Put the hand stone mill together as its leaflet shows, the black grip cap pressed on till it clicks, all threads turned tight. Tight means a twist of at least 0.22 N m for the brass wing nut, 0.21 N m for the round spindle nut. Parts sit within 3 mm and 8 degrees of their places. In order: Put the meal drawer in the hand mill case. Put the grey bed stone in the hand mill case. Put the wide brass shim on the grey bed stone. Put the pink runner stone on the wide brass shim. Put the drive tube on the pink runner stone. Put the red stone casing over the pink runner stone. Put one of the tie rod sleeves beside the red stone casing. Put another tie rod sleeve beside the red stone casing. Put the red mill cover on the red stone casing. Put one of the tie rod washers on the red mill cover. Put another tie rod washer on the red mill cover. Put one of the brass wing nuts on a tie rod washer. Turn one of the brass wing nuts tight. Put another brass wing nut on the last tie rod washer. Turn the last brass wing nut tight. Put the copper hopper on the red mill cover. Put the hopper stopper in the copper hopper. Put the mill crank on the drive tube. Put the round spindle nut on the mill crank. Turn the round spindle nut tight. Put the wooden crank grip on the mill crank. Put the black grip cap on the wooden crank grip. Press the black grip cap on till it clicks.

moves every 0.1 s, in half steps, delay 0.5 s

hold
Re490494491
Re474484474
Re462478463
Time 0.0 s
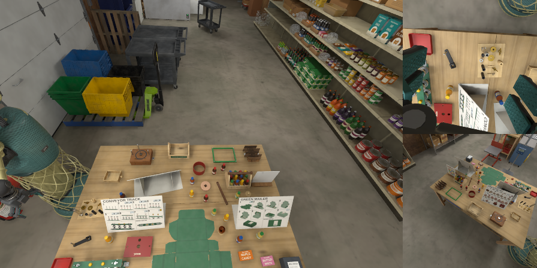C549 R273769338500600500519500598112e214665433

Re467482468
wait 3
B500500504
B500500514
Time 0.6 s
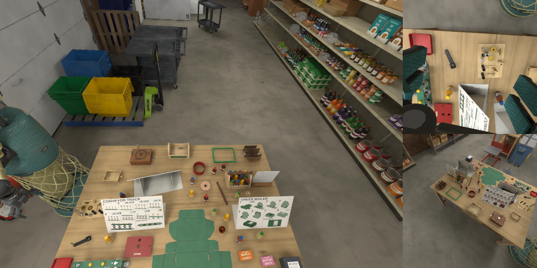C549 R273769338500600500519500598112e208661427

B500500526
R505500505 B500500537
B500500548
R501498504 B500500557
B500500565
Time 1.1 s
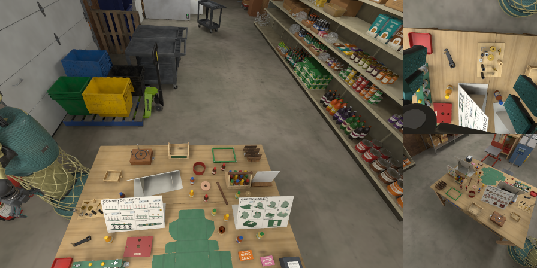C549 R275769339501600500518500598112e208661426

B500500570
R501500502 B500500576
B500500579
B500500579
B500500577
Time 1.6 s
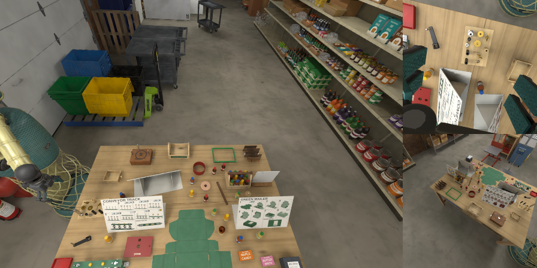C549 R296769363500600500501500600112e215661436

R498498501 B500500574
B500500569
B500500562
B500500555
R499500498 B500500545
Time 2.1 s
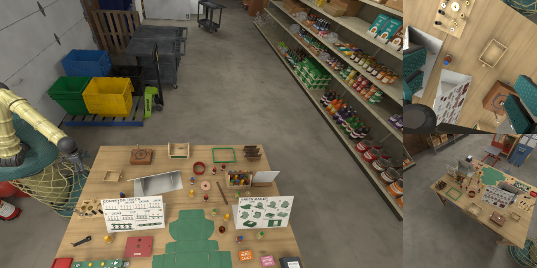C549 R321769409500600500472500596112e222661456

B500500535
R499500496 B500500524
B500500511
R499498496
hold
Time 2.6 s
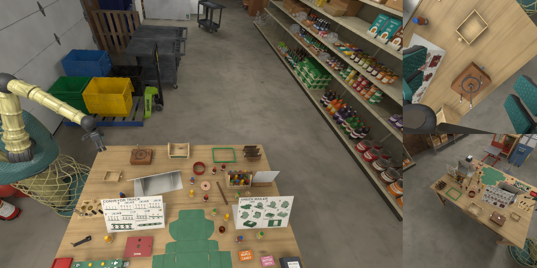C549 R332769454500600500449500586112e224661477

hold
R499500502
hold
hold
R498524499
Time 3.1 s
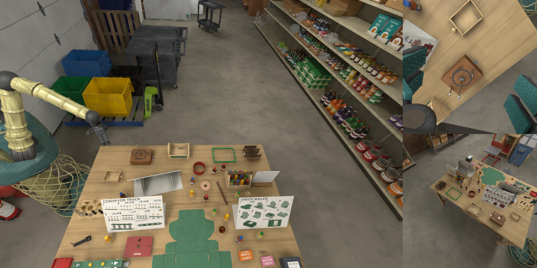C549 R332768462500600500446500584112e224661480

R500552500500502500500
R500588500500506500500
R501614498500510500500e556522515
R499626498500516500500e567532522
R499626496500526500500e571536523
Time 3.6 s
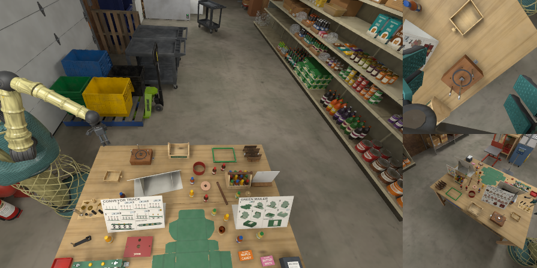C549 R332769461500600500446500584112e224661480

R498620493501534498500e571540523
R498614491501542498500
R499606489498552499500
R499598487498558499500
R501588488501564498500e557554534
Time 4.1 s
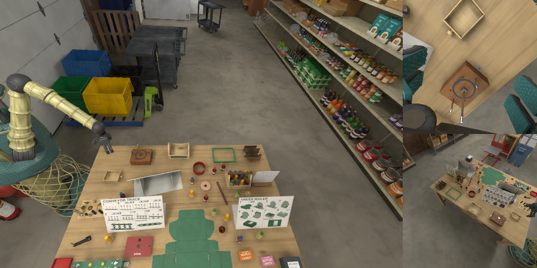C549 R332800461500600500457499590112e241668484

R499576487501570498500
R500564485500574500500
R500556485500576500500
R500548484499578498500e529552539
R500540484498580499500e524552544
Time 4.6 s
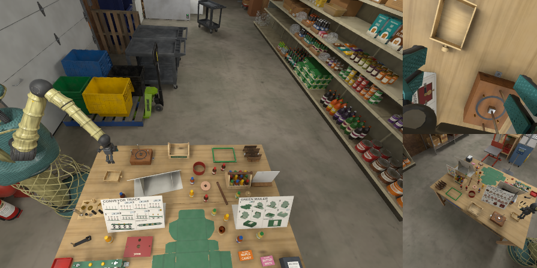C549 R332826458500600500499500600112e256679490

R498532485500582500500e520550541
R500526485501582498500e517546538
R501522482500584500500
R501516482500584500500
R500514484498586499500e508542533
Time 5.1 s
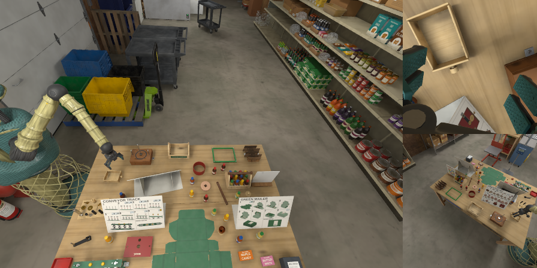C549 R333843453500600500571500570112e268696502

R500510484498586499500e509526515
R500510485500584500500e514510493
R501508482500584500500e512516501
R499510481500584500500e509532519
R500510485498584499500e508536523
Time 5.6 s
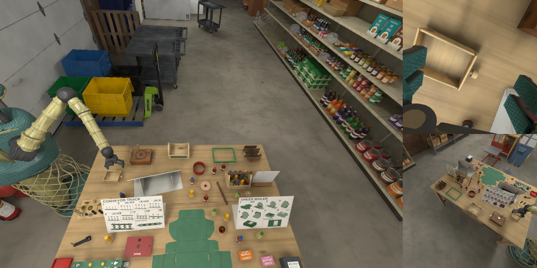C549 R333849449500600500600500497112e272708511

R500508485498586499500e509534521
R501508482501586498500e513514499
R501510482501580498500e515500483
R500512485500572500500e513508491
R501514490500554500500
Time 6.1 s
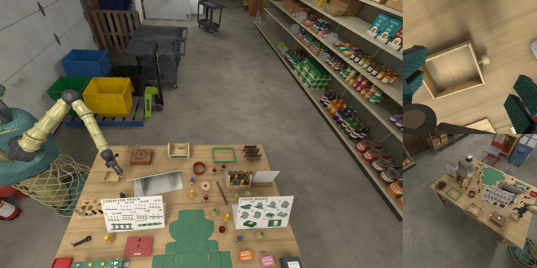C549 R333851445500600500573501432112e275713513

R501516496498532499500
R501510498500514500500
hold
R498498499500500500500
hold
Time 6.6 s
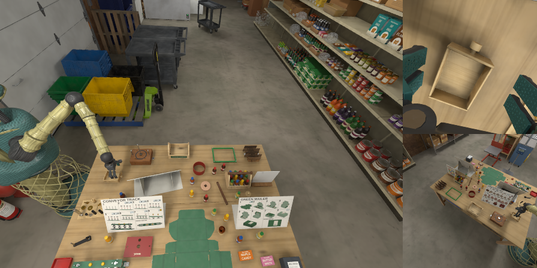C549 R333854440500600500508500400112e278717513

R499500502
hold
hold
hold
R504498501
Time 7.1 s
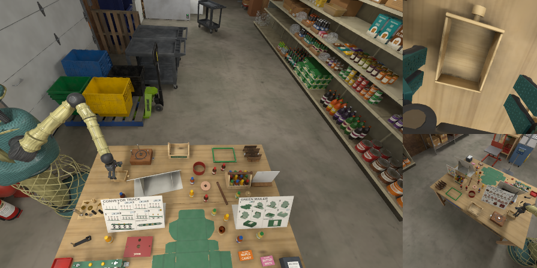C549 R333856440500600500498500400112e280720513

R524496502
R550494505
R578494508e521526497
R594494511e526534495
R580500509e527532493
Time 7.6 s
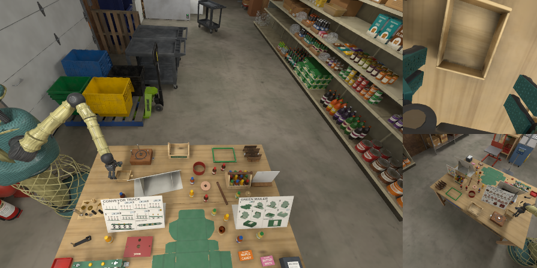C549 R334856440500600500498500400112e280720513

R550508505
R524506502
hold
hold
R498500499
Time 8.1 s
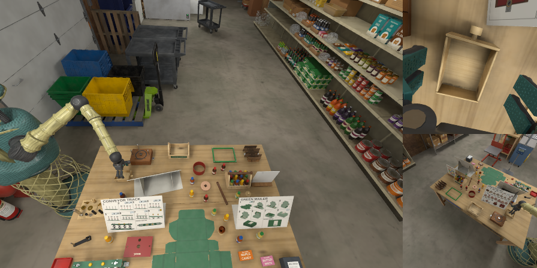C549 R352855442499600500498500400112e284725512

R498504499
R498524499500498500500
R498546501
R498562501
R498570499e521540497
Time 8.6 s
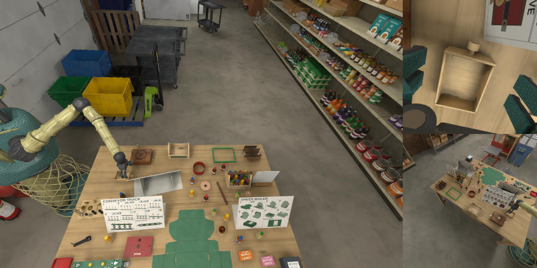C549 R356856442500600500498500400112e287728511

R498566499e521542497
R498558499e520536493
R500540500e514524495
R498526501
R499510502
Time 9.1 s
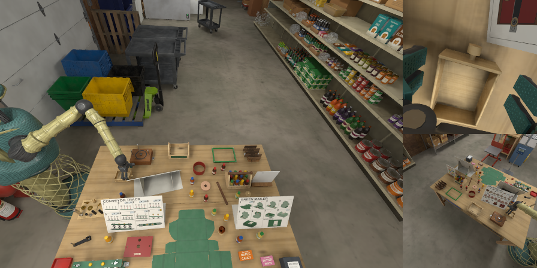C549 R356869442500600500499500400112e291735509

hold
R498500499
R498500499498500499473
hold
hold
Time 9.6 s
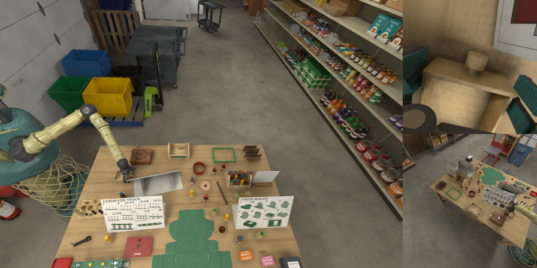C549 R356879442500600500499500400112e295741509

hold
hold
hold
R500478500
R500456500
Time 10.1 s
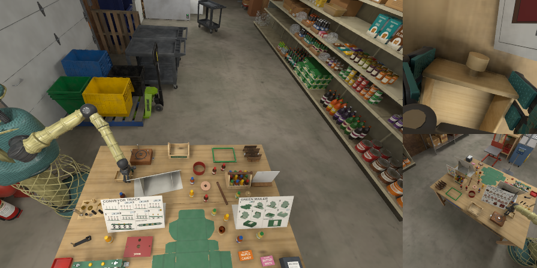C549 R356879442500600499499499400097e295742509

R499426502
R500402506502498501500e463444513
R502382515e453440521
R503374521499498502500e446438523
R506370531499496502500e441438526
R508374539500494500500e439446525
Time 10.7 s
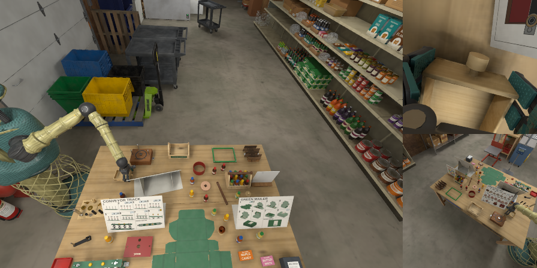C549 R356870442500600499499499400097e292736509

R512380555500492500500
R516386566499490502500e441434505
R518396581499488502500e446428492
R522408591502486501500e449434489
R523426601502484501500e456452493
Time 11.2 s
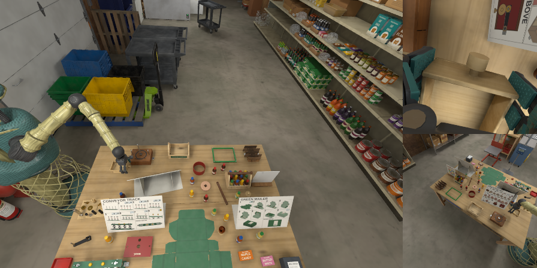C549 R357838449501600500502500400097e277719516

R525438610501482502500e465462493
R527452617499482502500e474480504
R527464619500482500500e484482498
R527478623502482501500e492494500
R527486623502482499500e500508508
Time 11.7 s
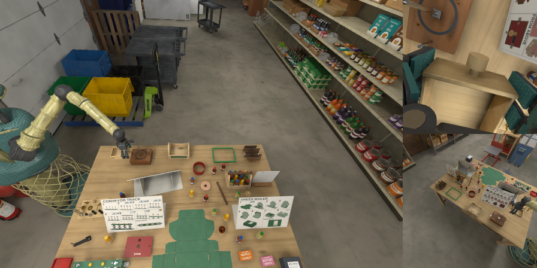C549 R362812471501600500514500401097e262703516

R527498625502482501500e510508501
R527510623502482501500e518518503
R526530612502484499500
R523552599502484499500
R517574575502488501500
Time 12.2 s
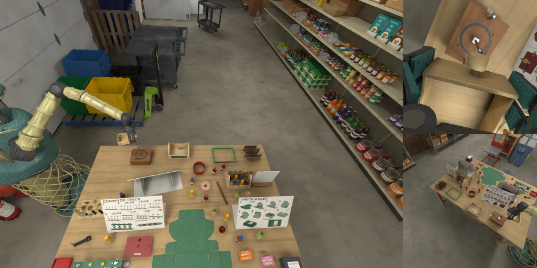C549 R369803503500600499531499405097e258701517

R511588551502492501500
R506578524
R502554509
R498528499
hold
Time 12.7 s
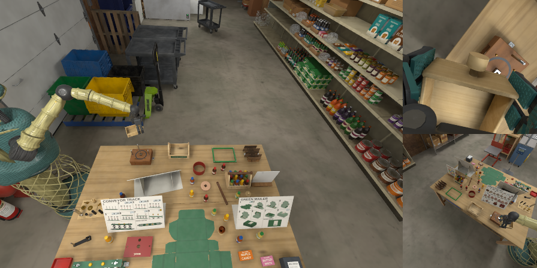C549 R375810530500600499544499410097e262708520

hold
hold
R497512503500490500500
R494530507500478500500
R493550511500464500500
